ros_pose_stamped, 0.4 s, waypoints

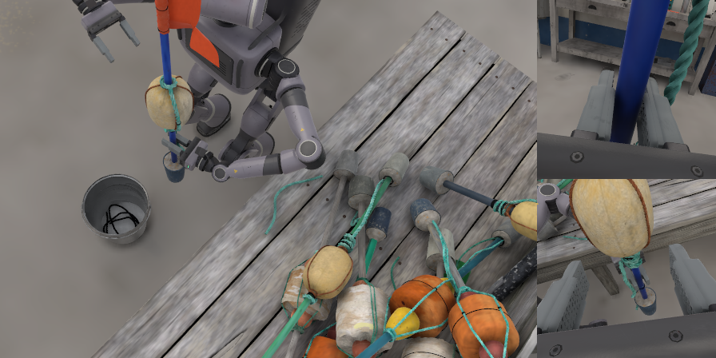R 446 -39 1196, 8 89 -44, 99 -11 -4, 75. L 452 117 882, 20 -98 4, -98 -20 -1, 25. Camera 950 760 2450, -36 -18 -91, -66 74 11
right_pose: {position: {x: 0.4457, y: -0.0395, z: 1.1955}, orientation: {x: -0.640, y: -0.558, z: -0.382, w: 0.366}}
right_gripper: {position: 0.0750}
left_pose: {position: {x: 0.4516, y: 0.1166, z: 0.8817}, orientation: {x: 0.534, y: -0.443, z: 0.560, w: 0.452}}
left_gripper: {position: 0.0249}

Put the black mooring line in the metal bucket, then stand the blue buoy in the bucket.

right_pose: {position: {x: 0.4503, y: -0.0231, z: 1.2779}, orientation: {x: -0.642, y: -0.514, z: -0.441, w: 0.359}}
right_gripper: {position: 0.0720}
left_pose: {position: {x: 0.4688, y: 0.0665, z: 0.8445}, orientation: {x: 0.533, y: -0.447, z: 0.557, w: 0.454}}
left_gripper: {position: 0.0005}
